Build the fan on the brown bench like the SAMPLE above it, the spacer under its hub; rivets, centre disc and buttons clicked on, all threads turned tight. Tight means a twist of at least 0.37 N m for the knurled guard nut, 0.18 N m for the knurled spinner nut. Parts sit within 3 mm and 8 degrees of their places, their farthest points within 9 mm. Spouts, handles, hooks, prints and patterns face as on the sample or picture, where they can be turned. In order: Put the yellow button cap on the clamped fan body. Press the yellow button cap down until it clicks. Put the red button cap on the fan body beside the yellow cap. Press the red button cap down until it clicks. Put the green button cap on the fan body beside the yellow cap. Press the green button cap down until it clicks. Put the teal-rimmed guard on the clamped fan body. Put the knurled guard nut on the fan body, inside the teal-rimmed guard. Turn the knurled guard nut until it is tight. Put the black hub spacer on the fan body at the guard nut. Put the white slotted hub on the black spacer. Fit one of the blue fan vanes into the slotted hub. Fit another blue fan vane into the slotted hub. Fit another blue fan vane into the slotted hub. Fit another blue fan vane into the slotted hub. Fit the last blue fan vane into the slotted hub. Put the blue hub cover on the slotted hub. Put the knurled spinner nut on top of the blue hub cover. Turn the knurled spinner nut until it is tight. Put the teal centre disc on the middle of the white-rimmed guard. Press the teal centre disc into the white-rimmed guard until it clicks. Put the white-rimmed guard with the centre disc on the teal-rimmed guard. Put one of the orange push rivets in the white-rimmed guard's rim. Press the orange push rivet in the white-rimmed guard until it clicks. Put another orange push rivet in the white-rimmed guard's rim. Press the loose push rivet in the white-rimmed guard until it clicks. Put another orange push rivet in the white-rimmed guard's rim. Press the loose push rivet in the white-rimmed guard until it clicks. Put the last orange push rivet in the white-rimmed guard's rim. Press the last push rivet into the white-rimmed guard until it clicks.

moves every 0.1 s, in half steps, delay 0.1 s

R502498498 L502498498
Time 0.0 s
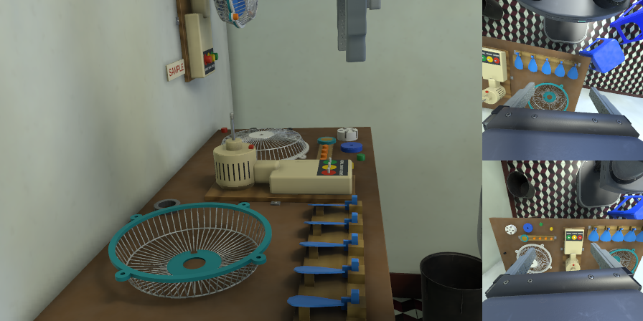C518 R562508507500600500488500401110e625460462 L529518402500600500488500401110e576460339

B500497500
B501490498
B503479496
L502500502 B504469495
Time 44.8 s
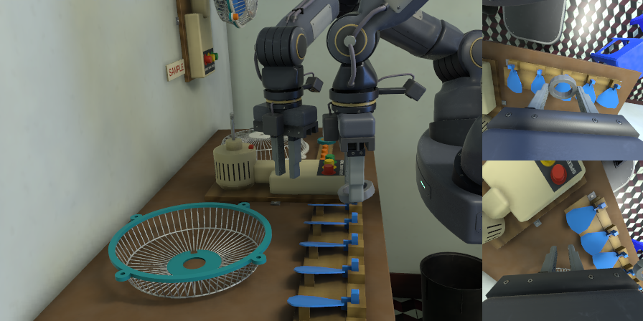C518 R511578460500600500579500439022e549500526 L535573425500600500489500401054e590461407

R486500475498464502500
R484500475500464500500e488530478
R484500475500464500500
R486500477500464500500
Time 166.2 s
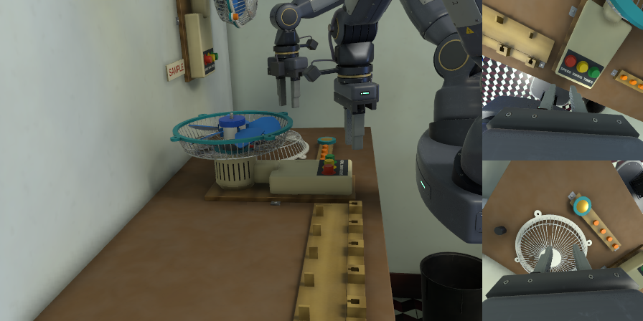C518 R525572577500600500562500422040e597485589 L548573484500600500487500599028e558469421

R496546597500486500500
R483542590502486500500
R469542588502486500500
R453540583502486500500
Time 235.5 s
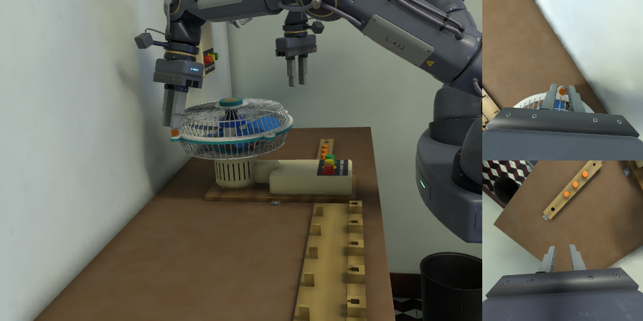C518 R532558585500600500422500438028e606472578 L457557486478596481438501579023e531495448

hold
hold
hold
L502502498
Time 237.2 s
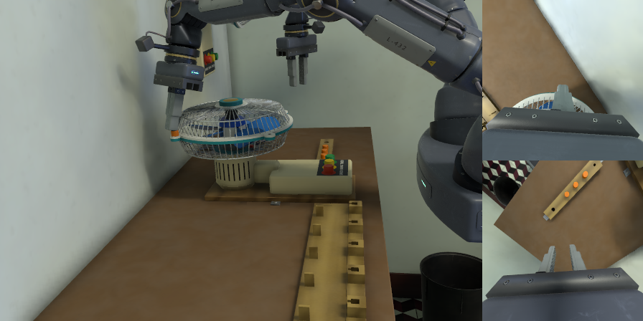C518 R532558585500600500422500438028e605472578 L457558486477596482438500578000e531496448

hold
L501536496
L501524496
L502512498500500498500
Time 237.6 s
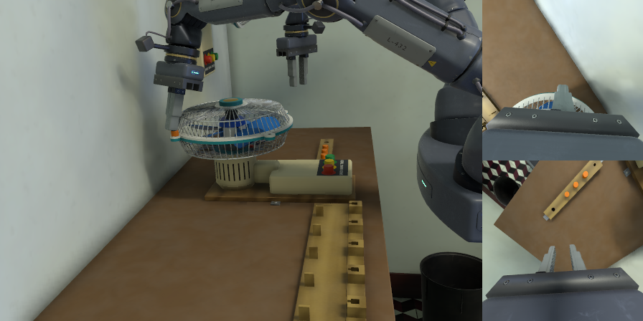C518 R532558585500600500422500438028e605473578 L457558486478596482438500578000e531496448

L502502498500500500500
L502500498
hold
hold
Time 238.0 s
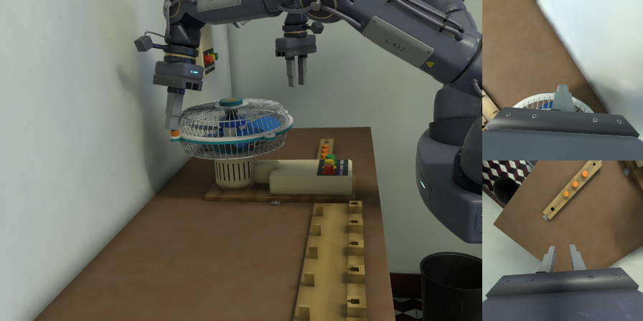C518 R532558585500600500422500438028e605473578 L457558486478596481438501578000e531496448

hold
R506508491500494500500 L502484498
R509518481500486500500e501506508 L505466495500500500540
R515530470500478500500 L515464482503500496540
R521540461500470500500 L530474467507500493540
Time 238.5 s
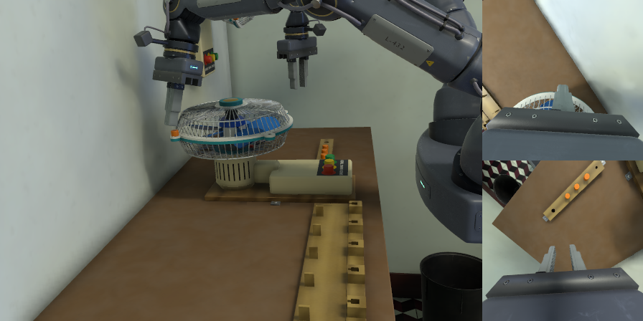C518 R533560583500600500425500434028e606473578 L457555486478596481438501578000e532494448

R524546455500464500500 L547490441508500491540
R524550453500464500500 L558502423508500491540
R524552453500464500500 L565508416510500491540
R524552455500464500500 L567508414510500490540
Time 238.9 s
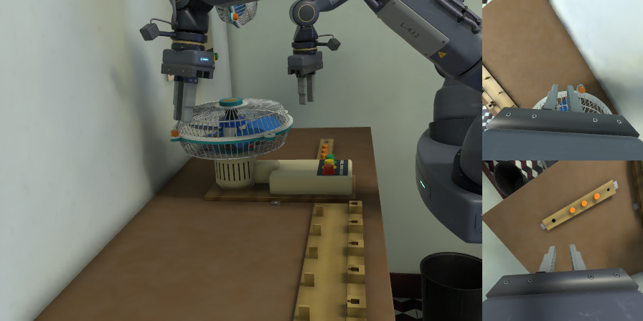C518 R537571574500600500444500417028e606473579 L466552474483598486438501578025e537485434

R526550456500464500500 L567508414508500489540
R526550456500464500500 L565510416508500489540
R525552460500466500500 L567508414508500489540
R520550463500468502500 L567508414508500489528
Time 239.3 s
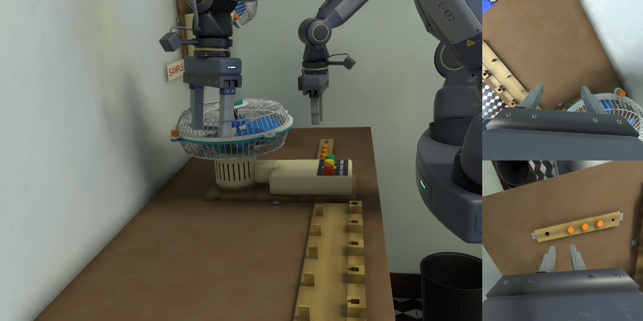C518 R543582564500600500469500405028e602475581 L481554456490599493438500578082e549477416

R515538474500476502500 L565508418508500489500
R509524485500484500500 L557508427506500491500
R505514493 L544510445503500492500
L528512466503500494500
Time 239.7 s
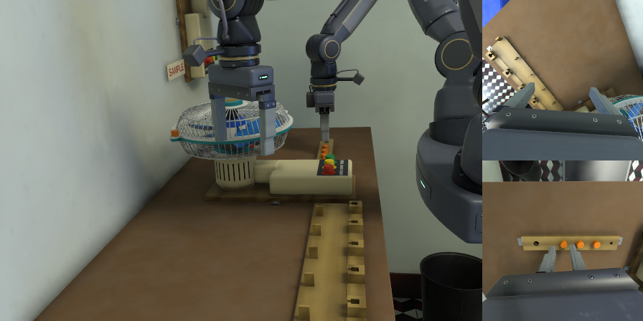C518 R546591558500600500488500401028e597478582 L494556438498600499438500578110e562471405

L515508484
hold
hold
hold
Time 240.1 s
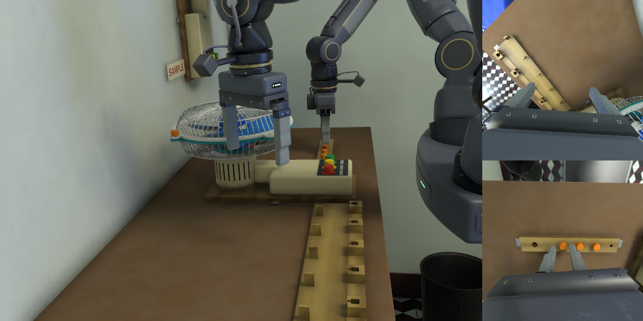C518 R546592558500600500488500401028e597479582 L498558433500600500438500578110e565470403

hold
hold
R502500502
L502500502
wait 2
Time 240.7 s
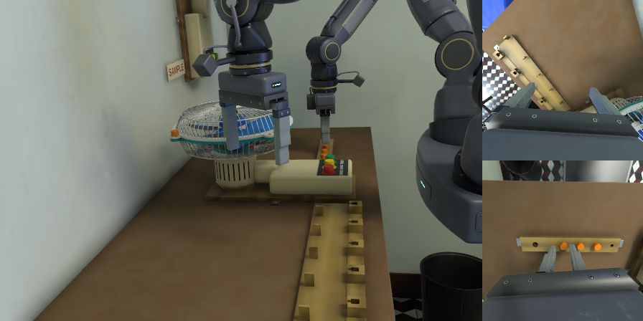C518 R546592558500600500488500401028e597479582 L498558434500600500438500578110e565471404

L502498498
hold
R500508498e492512509
R500518498
R500522498
R503520496
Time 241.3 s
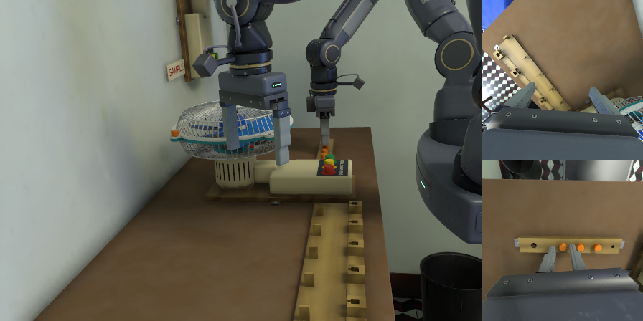C518 R546594558500600500488500401028e596480584 L498558434500600500438500578110e565471403

hold
R502502500
hold
R500498500500500500482
hold
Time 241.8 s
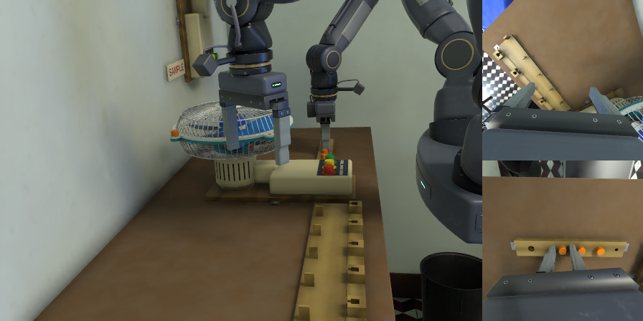C518 R546597558500600500488500401028e594482584 L498558434500600500438500578110e565471404

hold
hold
hold
hold
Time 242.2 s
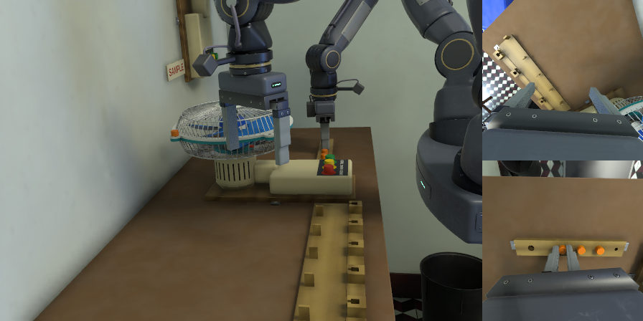C518 R545597558500600500488500401014e594482584 L498558434500600500438500578110e565471404

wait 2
R502482500
R500462498500498500500
R497446493500494500500
R490438486500488500500
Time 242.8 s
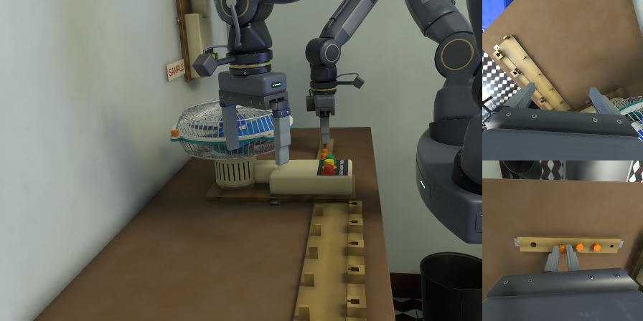C518 R545589557500600500490500400014e598478582 L498558434500600500438500578110e565471404

R478434472500478500500
R466432460500470500500
R458436450500464500500
R454444446498464500500
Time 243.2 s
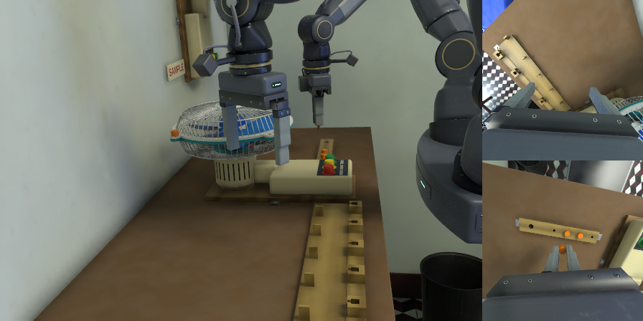C518 R539576551500600500508500400014e599475579 L498558434500600500438500578110e565471404

R453448443498464502500e462514498
R451446441500464502500
R449446441500464502500
R451448443500464502500
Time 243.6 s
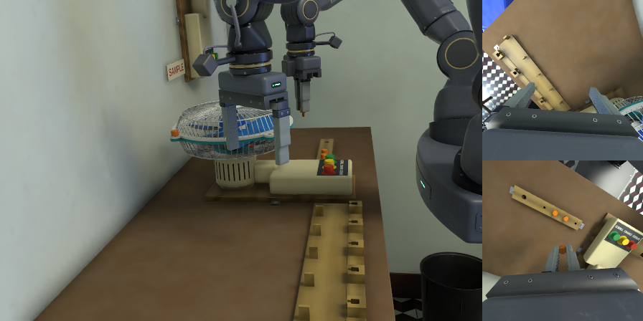C518 R527563536500600499539499408014e589478577 L498558434500600500438500578110e565471404

R452452445500464500500
R458458450500468500500
R466474460500476502500
R480494474500484502500
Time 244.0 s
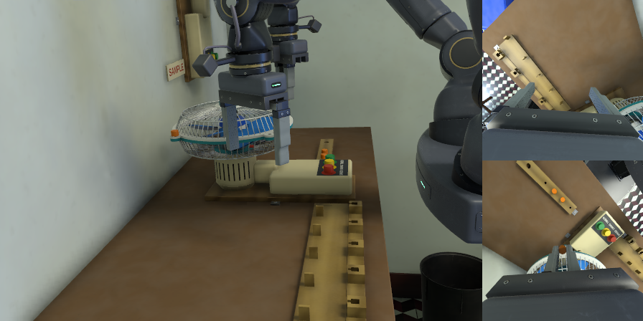C518 R518555526500600499558499419014e581480573 L498558433500600500438500578110e565470404

R492500488
hold
hold
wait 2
R502508500
